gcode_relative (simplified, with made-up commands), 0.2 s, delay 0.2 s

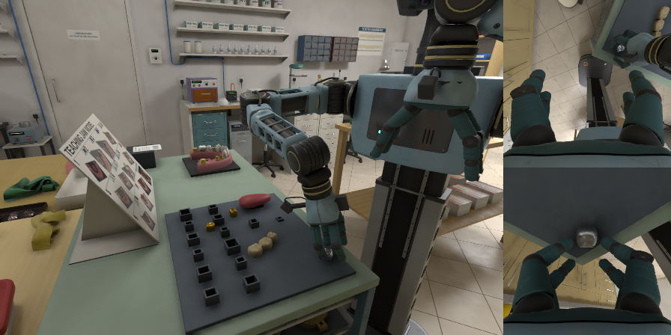R 411 -12 39, -15 31 -94, -91 -41 1, 37, tips 18 -27 131, 19 27 131, -19 26 131, -19 -27 131. L 398 107 280, 0 0 -100, 0 -100 0, 112, tips 19 66 131, 19 -66 131, -19 -66 131, -19 66 131. Base. Camera 868 197 418, -64 -67 -37, -72 69 0

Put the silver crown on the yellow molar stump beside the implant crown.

G4 P0
